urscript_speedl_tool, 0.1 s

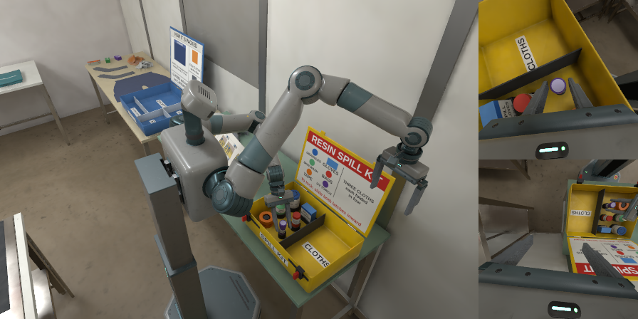R 475 749 709, 0 100 0, -48 0 88, 128. L 166 1153 917, 14 87 -48, -96 -1 -29, 52. Base. Camera 2094, -2 63 78, 100 4 0

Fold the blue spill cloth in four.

speedl(in_tool([0.000, 0.000, 0.000, 0.00, 0.00, 0.00]), a=5) # right
rq_move(0) # right
speedl(in_tool([0.000, 0.000, 0.000, 0.00, 0.00, 0.00]), a=5) # left
rq_move(151) # left
set_base([0.000, 0.000, 0.00])
